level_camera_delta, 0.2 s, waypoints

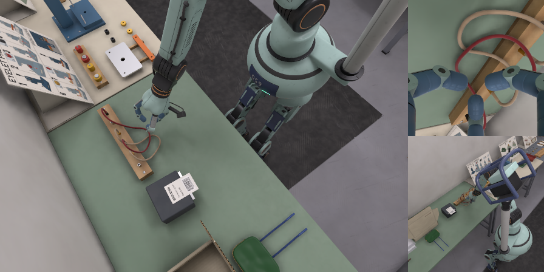R -221 782 396, -43 86 -29, -69 -52 -50, 21, tips 0 -18 132, 16 10 133, -16 9 133. Base. Camera 856, -3 91 41, 100 4 0

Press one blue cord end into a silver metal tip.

R545501468508499491501t500500500i501501501m500500500 B500500500
